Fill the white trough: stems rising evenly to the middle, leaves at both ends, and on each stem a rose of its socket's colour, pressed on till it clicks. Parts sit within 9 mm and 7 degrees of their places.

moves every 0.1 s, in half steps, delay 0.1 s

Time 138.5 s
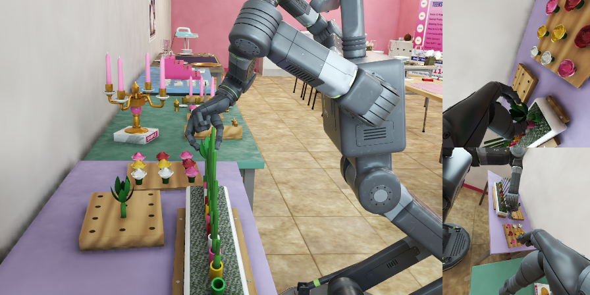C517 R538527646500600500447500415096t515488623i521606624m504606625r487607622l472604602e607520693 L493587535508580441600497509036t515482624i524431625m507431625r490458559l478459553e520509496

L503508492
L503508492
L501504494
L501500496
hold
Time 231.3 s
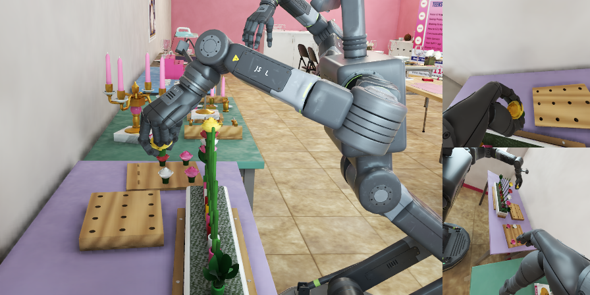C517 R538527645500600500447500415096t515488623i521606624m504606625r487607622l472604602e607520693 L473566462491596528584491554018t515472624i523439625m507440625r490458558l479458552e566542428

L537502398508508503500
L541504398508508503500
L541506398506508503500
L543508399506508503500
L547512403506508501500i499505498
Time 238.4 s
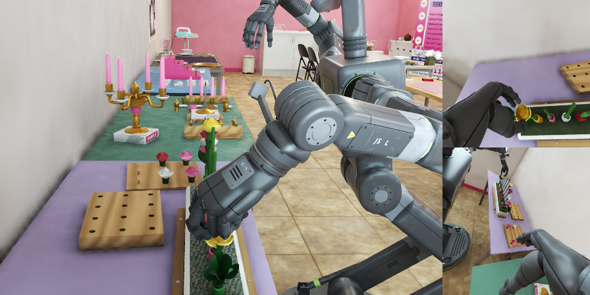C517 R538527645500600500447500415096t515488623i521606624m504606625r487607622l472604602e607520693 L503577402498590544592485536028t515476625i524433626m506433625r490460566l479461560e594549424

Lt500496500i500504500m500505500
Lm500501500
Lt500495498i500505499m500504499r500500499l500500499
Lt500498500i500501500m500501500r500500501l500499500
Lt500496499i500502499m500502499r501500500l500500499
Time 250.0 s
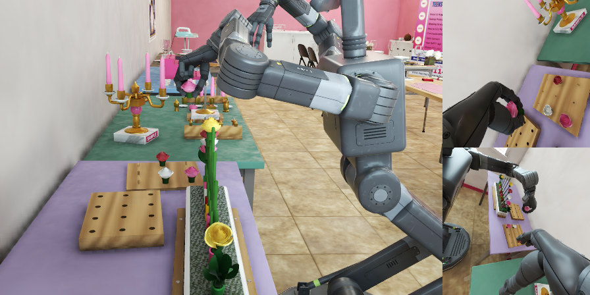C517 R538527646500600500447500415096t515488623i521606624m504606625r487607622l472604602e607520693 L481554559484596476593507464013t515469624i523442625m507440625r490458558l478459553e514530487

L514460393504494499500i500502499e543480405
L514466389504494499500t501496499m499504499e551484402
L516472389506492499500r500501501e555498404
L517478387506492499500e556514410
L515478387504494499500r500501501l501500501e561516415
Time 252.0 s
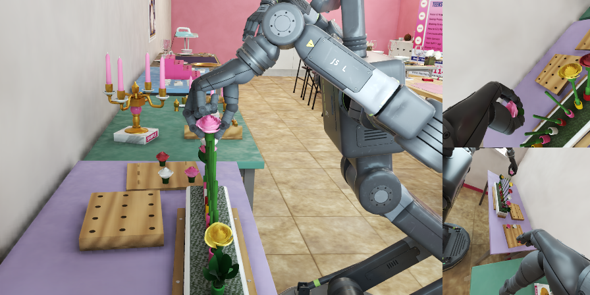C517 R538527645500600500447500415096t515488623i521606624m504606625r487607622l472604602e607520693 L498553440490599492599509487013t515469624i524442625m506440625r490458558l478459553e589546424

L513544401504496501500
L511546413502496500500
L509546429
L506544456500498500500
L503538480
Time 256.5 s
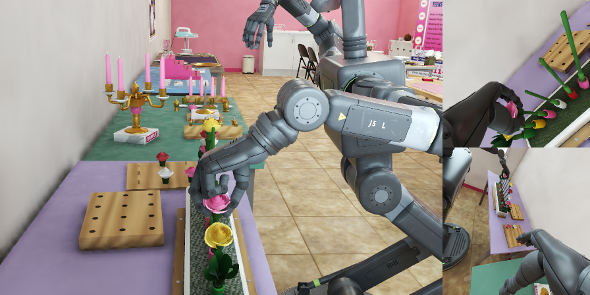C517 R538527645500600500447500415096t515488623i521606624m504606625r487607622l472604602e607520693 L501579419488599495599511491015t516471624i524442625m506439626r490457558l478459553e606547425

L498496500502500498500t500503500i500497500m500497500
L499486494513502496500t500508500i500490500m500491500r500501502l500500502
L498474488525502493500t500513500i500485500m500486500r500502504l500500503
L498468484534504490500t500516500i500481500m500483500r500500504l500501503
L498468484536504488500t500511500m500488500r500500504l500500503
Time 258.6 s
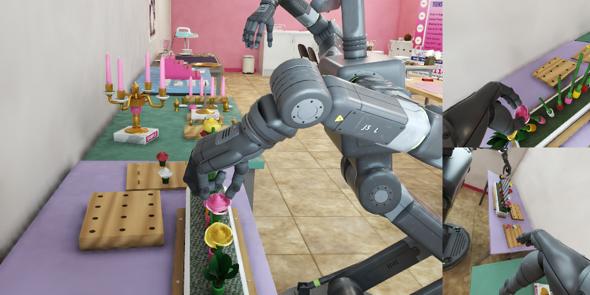C517 R538527645500600500447500415096t515488623i521606624m504606625r487607622l472604602e607520693 L502569415499595532599504490021t516472625i524436625m506436626r490460566l479461559e593547424

Lt500492498i499504499m500504498r500500498l500500499
Lt500499500i500501500m500501500r499500500l500500501
L500500500502500500500t500495499i499503499m500503499r500500499l500500499
L502506496504500501500t501491497i499505498m500504498r500500497l501500497
L504510499t499502501i500499501m500498501r500500501l501500500
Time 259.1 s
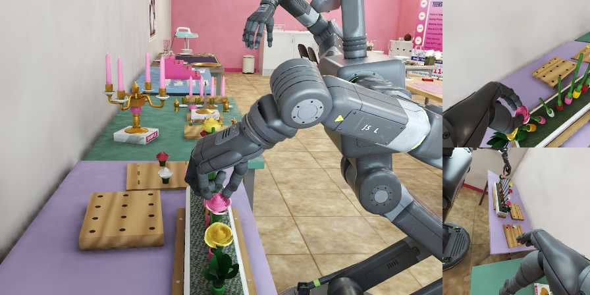C517 R538527645500600500447500415096t515488623i521606624m504606625r487607622l472604602e607520693 L502569415499594533599504490013t516467624i523438625m506439625r490460565l478461559e593547424

L504514502502500500500r500500502l500500502
L501516506t499506502m500497502l500500502
L499518508t499504501m500499501
Lt499504501
L497514506
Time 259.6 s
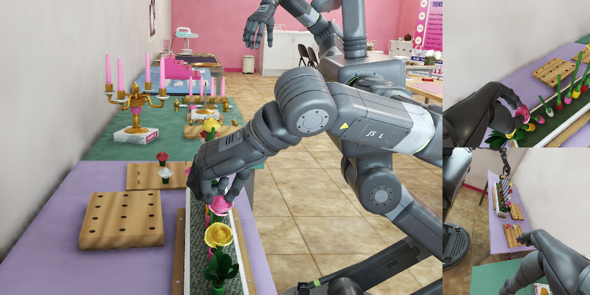C517 R539527645500600500447500415096t515488623i521606624m504606625r487607622l472604602e607520693 L502571415498594535599506491017t516469624i523438626m506436626r490460566l479461559e595547424

hold
Lt498502501m500501500
hold
hold
hold
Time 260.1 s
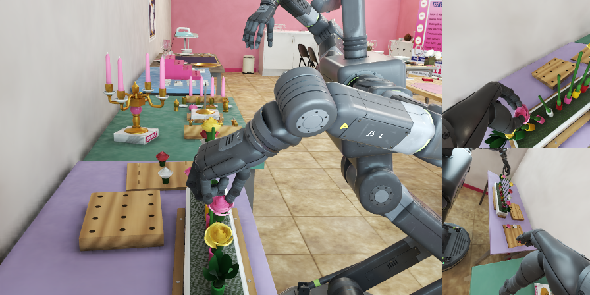C517 R539527645500600500447500415096t515488623i521606624m504606625r487607622l472604602e607520693 L502571415498594535599506491018t516469625i523438626m506436626r490460566l479461559e595547424

Lt498502500m500502499e504508499
hold
Le502516500
Le502516502
Lt498501501m500502500e502516502
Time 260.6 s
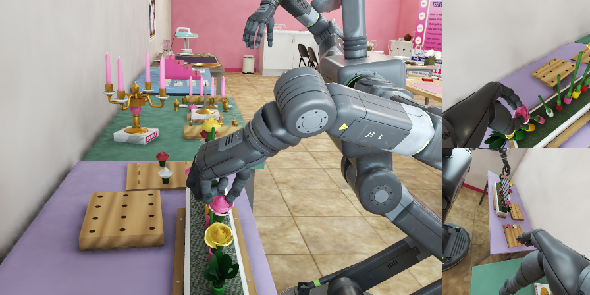C517 R539527645500600500447500415096t515488623i521606624m504606625r487607622l472604602e607520693 L502571415498594535599506491018t515470624i523438626m506436625r490460566l479461559e595548424

Lm500503500e502516502
Re502500500 Lt498500501e494532501
hold
Re502500500 Lt499500500e492534501
Lm500503499
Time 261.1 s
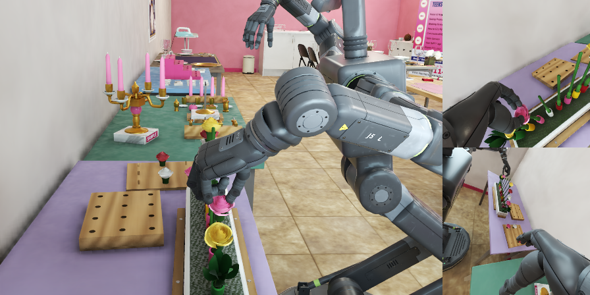C517 R539527646500600500447500415096t515488623i521606624m504606625r487607622l472604602e607520693 L503571415498594535599506491018t515470625i523438626m506436626r490460566l479461559e594551424

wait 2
Lm500504499
hold
Lt499499500
Lm499504498
L500506500t499504500i500495500m499499499
L499488494t500511500i500489500m500492499
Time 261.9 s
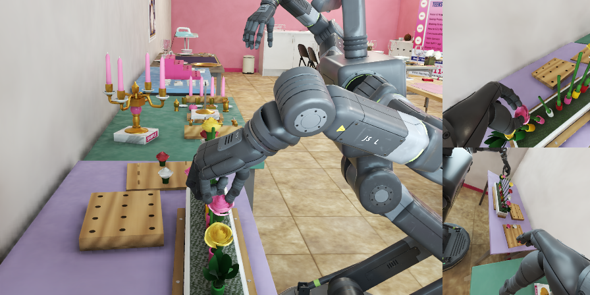C517 R539527645500600500447500415096t515488623i521606624m504606625r487607622l472604602e607520693 L502571415498594534599506490018t514470625i523438626m506437626r490460566l479461559e593553424

L495468491500498500500t500519500i500485500m500483499
L488452496498496500500t501518500i500483500m500480500
L478454513498494500500t501516500i500483500m500481501
L463464540498490500500t501511500i500487500m501487501
L450482560496488498500i500493499
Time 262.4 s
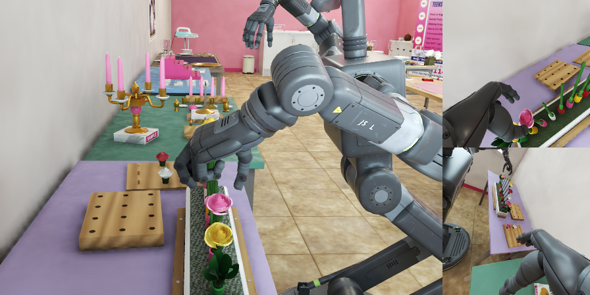C517 R538526645500600500447500415096t515488623i521606624m504606625r487607622l472604602e607520693 L500563414498594534600505493061t515492625i523416626m506415625r490460566l479461559e589549424

L443494579494484497500
L442504591494482497500
L445510600494480497500
L449514600494478497500
L453518601494476497500
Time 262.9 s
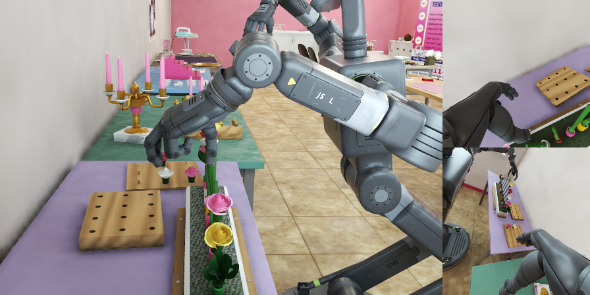C517 R538527645500600500447500415096t515488623i521606624m504606625r487607622l472604602e607520693 L484563438496596528600502510075t515498625i524409625m507408625r490460566l479461559e582545424

Re500500500 L456522603494474497500e459468509
L460524606494472497500
L462522604494472497500
L466528605493470495500
L468528605493470495500e416450538
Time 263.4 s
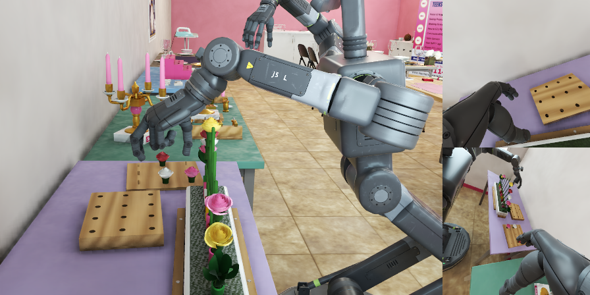C517 R538527645500600500447500415096t515488623i521606624m504606625r487607622l472604602e607520693 L474568462493597522595500531075t515498625i524409625m507408625r490460566l479461559e571537427

L470528605494470497500e411446549
L474528606494470497500
L478530606493472495500
L480532606493472495500
L482532607492470497500e405468599
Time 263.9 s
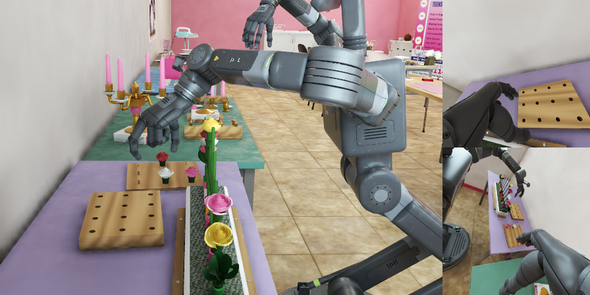C517 R538527645500600500447500415096t515488623i521606624m504606625r487607622l472604602e607520693 L466576490492599512583500555075t515498625i524409625m507408625r490460566l479461559e546525441

L484532607494470497500e409474611
L488532605494472497500e419488615
L492534606495474495500e426502618
L495538604493476495500e434510621
L498534607494478497500
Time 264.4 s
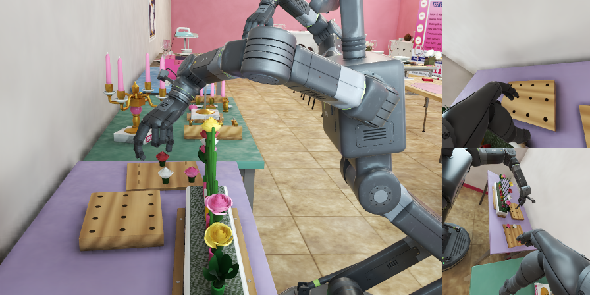C517 R538527646500600500447500415096t515488623i521606624m504606625r487607622l472604602e607520693 L462586518494600504566501575075t515498625i524409625m507408625r490460566l479461559e523521470

L503540603494478497500
L503538601496480498500
L508542598496482498500e479534616
L509542588496484498500
L509538572496488499500
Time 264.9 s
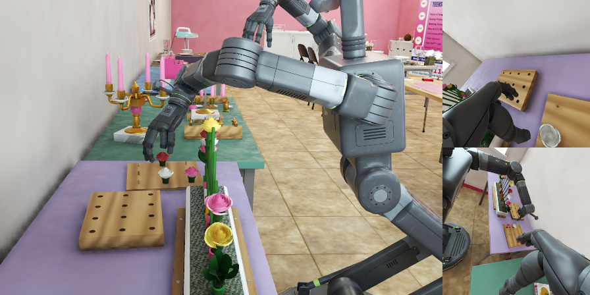C517 R538527646500600500447500415096t515488623i521606624m504606625r487607622l472604602e607520693 L462597546497600498550504586075t515498625i524409625m507408625r490460566l479461559e512528502

L509538552498492500500e497548558
L507534525e495550526
L503526506e495540505
L502512498
L502502498500500500500
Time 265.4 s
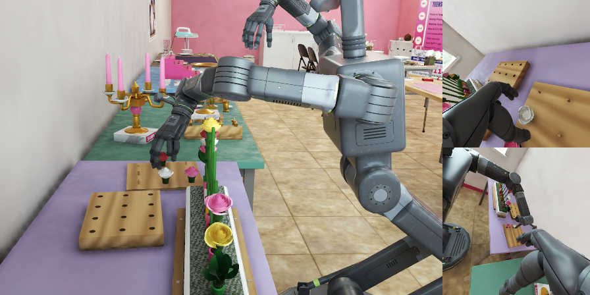C517 R538527646500600500447500415096t515488623i521606624m504606625r487607622l472604602e607519693 L463607558498600495544505589075t515498625i524409625m507408625r490460566l479461559e510540515

hold
hold
hold
hold
L503498494
hold
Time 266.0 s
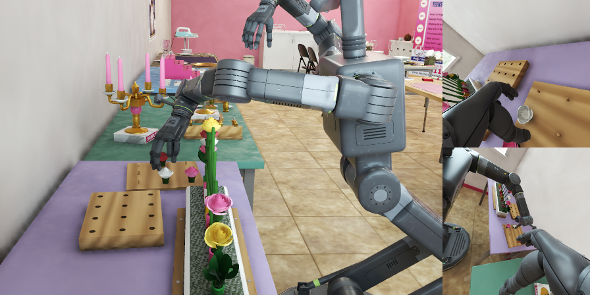C517 R538527646500600500447500415096t515488623i521606624m504606625r487607622l472604602e607519693 L463607558498600495544505589075t515498625i524409625m507408625r490460566l479461559e510540515

L502496496
hold
hold
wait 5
L502500498i500502501
L500512498t500495500i500507501m500506500
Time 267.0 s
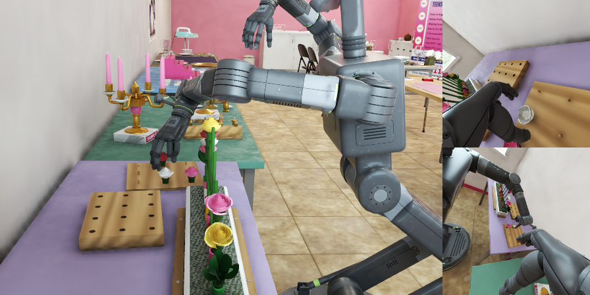C517 R538527646500600500447500415096t515488623i521606624m504606625r487607622l472604602e607519693 L463607558498600495544505589075t515498625i524409625m507408625r490460566l479461559e510540515

L500528498t500489500i500512500m500512500
L500538498t500489500m500512500e498534504
L500542498t500490500i500510500m500512500e498546502
L500536498500498500500t500490500i500512500m500512500e500542502
L500524498t500491500i500512500m500513500e502530502
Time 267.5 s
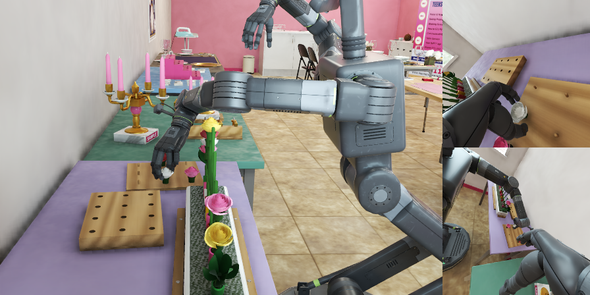C517 R538527646500600500447500415096t515488623i521606624m504606625r487607622l472604602e607520693 L463616558498600495544505590046t515485625i524424626m507424626r490460566l479461559e510547515

L502510498t500490500i500513500m500513500
Lt500489500i500506500m500506500
L502498498t499488500i500506500m500506500
Lt500498499i500503499m499502499r500500499
Lt500500498i499504498m499503498r500500497l500500498
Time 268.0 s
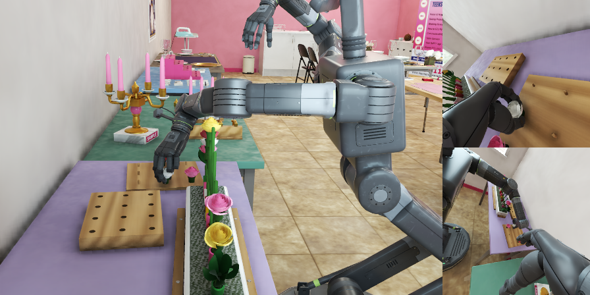C517 R538527646500600500447500415096t515488623i521606624m504606625r487607622l472604602e607520693 L463618558498600495544505590020t515472625i524436626m507437626r490460566l479461559e510551515

Lt501499498
Lt501494499i500505500m500505499r500500497l501500497
Lr500500497
Ll501499498
Lt500494499r500499498l500499498
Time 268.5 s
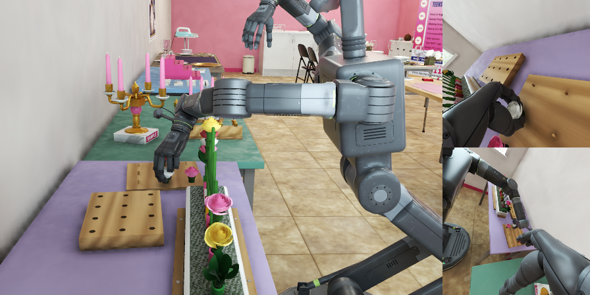C517 R538527646500600500447500415096t515488623i521606624m504606625r487607622l472604602e607520693 L463618558498600495544505590017t515472624i524440626m506440625r490460561l479461556e510551515

Lr500499498
L502494498l500499498
L502480498r500499498
L500462498
L499442492502504502500i499504498
L499430480502508502500
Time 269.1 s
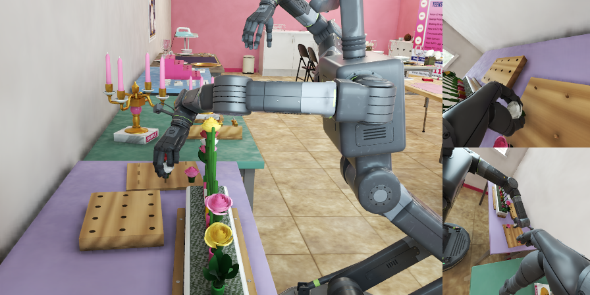C517 R538527646500600500447500415096t515488623i521606624m504606625r487607622l472604602e607520693 L463613558498600495544505590017t515472624i524440626m506440625r490458558l479459553e510549515

L496424455502512502500i499504499
L493426431502518500500t501493499m500504499
L493432414504522502500l500500499
L496438407504524502500r499499499
L498444403504526502500
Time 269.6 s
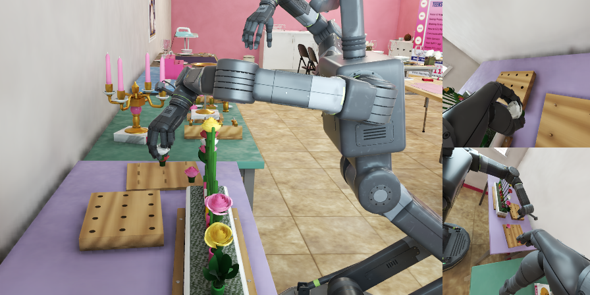C517 R538527646500600500447500415096t515488623i521606624m504606625r487607622l472604602e607520693 L461595542495600498557504582016t515472624i524440626m506441626r490458558l479459553e511537496

L503448402503528504500
L505452398503530504500e552476382
L509456396504530502500e564478383
L512458395506532503500
L515458397505534505500
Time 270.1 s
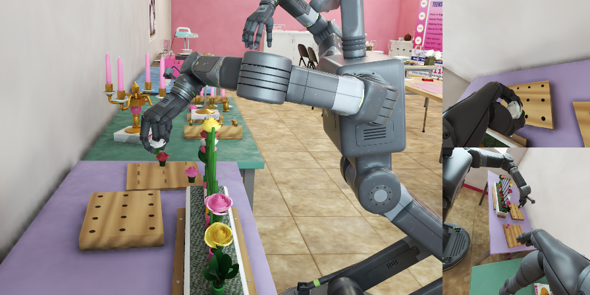C517 R538527646500600500447500415096t515488623i521606624m504606625r487607622l472604602e607520693 L462582516492600503577504564017t515472624i524440626m506441626r490457558l478459552e523530464

L520460396505534505500
L522460394505534505500
L526464396503534504500e604520415
L527466397503534504500e606522429
L531466399505534505500e602530441
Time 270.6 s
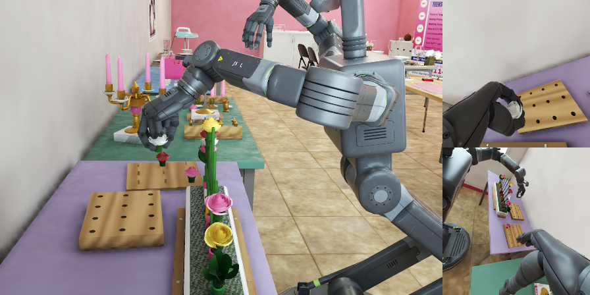C517 R538527645500600500447500415096t515488623i521606624m504606625r487607622l472604602e607520693 L468572488490599511593505536016t515472624i524440626m506441626r490457558l478459552e548534437

L535466398505536505500e599532452
L539470398503534504500e591532463
L539470400503532504500
L543472403503532504500
L547474403503532504500
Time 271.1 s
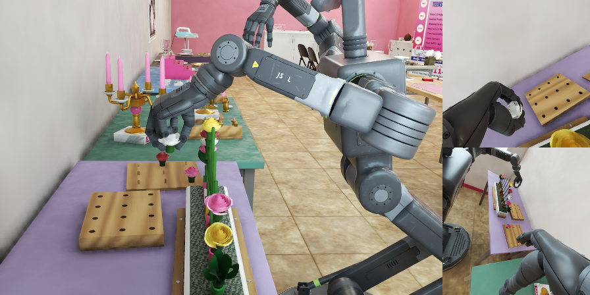C517 R538527645500600500447500415096t515488623i521606624m504606625r487607622l472604602e607520693 L478564462490598518599508507016t515472624i524440626m506441626r490457558l478459552e574542426

L553476404504530502500
L554476408504526502500
L558480413502524502500
L557486421502522502500
L551494434502518502500
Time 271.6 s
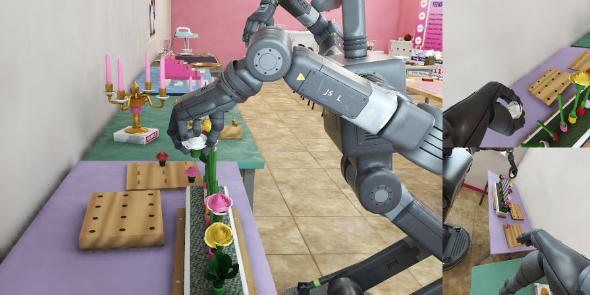C517 R538527645500600500447500415096t515488623i521606624m504606625r487607622l472604602e607520693 L493558437492597524598512483016t515472624i524440626m506441626r490457558l478459552e588547424

L543502451500512500500e520514501
L530512472500508500500e518516500
L518522488e516514500
L506528501e514510500
L501530508
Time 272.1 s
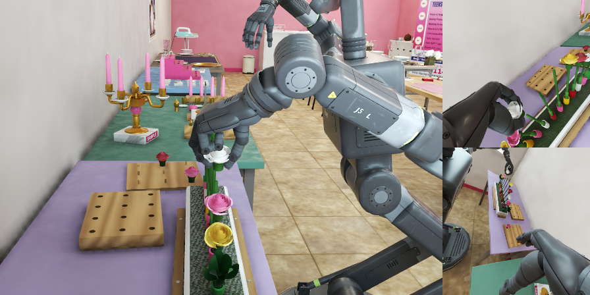C517 R538527645500600500447500415096t515488623i521606624m504606625r487607622l472604602e607520693 L501561428493596526596513475016t515472624i524440626m506441626r490457558l478459552e594551424

L499518508
hold
hold
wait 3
L498500504
hold
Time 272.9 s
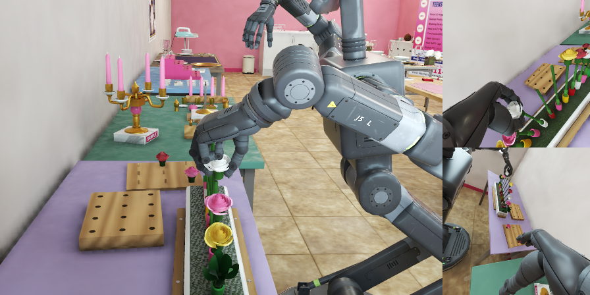C517 R538527645500600500447500415096t515488623i521606624m504606625r487607622l472604602e607520693 L501564429493596526596513475016t515472624i524440626m506441626r490457558l478459552e596552424

hold
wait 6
L496504503496502499500
L495508505494502499500
L495508505496500499500
L498506504
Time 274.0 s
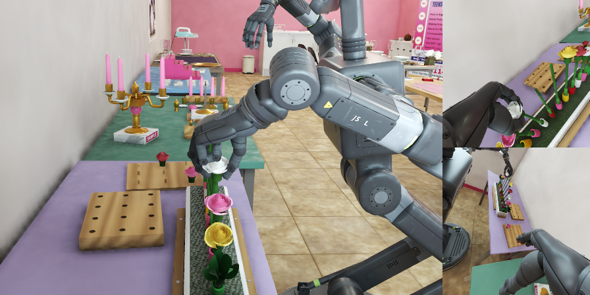C517 R538527645500600500447500415096t515488623i521606624m504606625r487607622l472604602e607520693 L501566430494597523596512474016t515472624i524440626m506441626r490457558l478459552e596552424

L499506504
L500506502
L500506502
L499506504
L499504504
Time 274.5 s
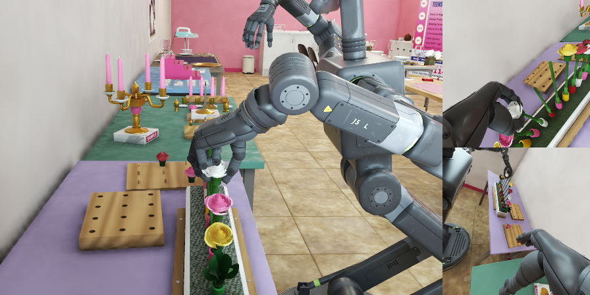C517 R538527645500600500447500415096t515488623i521606624m504606625r487607622l472604602e607520693 L501568430494597523596512474016t515472624i524440626m506441626r490457558l478459552e596552424

hold
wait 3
L498504502t500497499i499503499m500502499
L498508502t500499500i500501500m500501500
L500506502t500501500i500499500m500499500
Lt500501500i500498500m500498500
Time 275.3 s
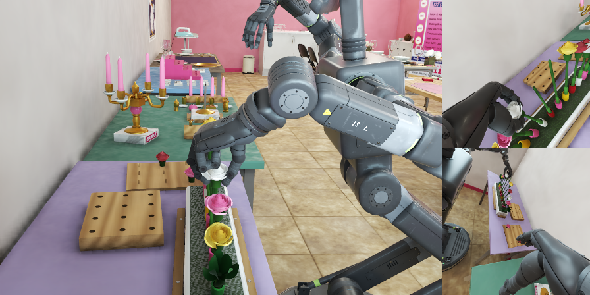C517 R538527645500600500447500415096t515488623i521606624m504606625r487607622l472604602e607520693 L500569431494597523596512474017t515473624i524440626m506441626r490457558l478459552e597552424

Lt500502500i500497500m500497500
Lt500502500i500497500m500497500
L500488498t500508500i500489500m500489500r500501503l500501502
L501476496498500498500t500512500i500485500m500485500r500501504l500501504
L501466494499502494500t500515500i500483500m500482500r500500504l500501503
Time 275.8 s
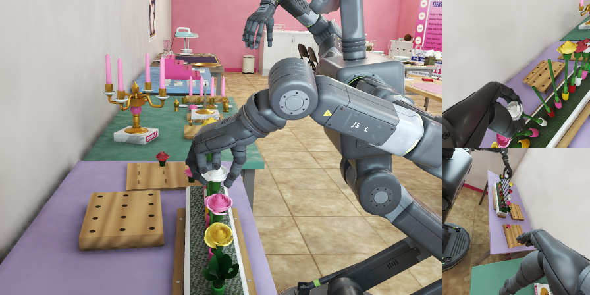C517 R538527645500600500447500415096t515488623i521606624m504606625r487607622l472604602e607520693 L501569431494597523596512474028t515477624i524434626m506435626r490458558l478459553e597552424

L501462492501502494500t500510500r500499503
L501466494501502494500t500503500r500500502l500500502
L501474496r500500502
L498484498l501500502
Lr500501501l501500502
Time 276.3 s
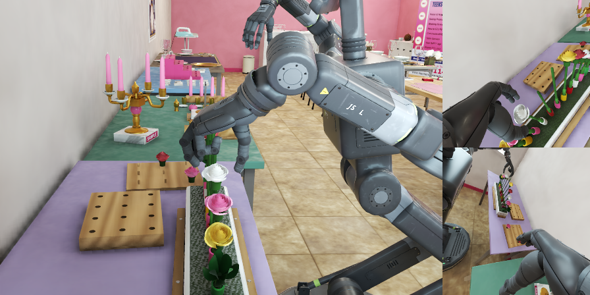C517 R538527645500600500447500415096t515488623i521606624m504606625r487607622l472604602e607520693 L501561429498597523596508473058t515490624i524417626m506417626r490458563l478460557e592550424

Lr500501501
hold
Lr500501501l500501501
hold
Lt500497500i500502500m500503500
Lt500491500i500508500m500509500
Lt500488500i500512500m500513500
Lt500489500i500513500m500513500
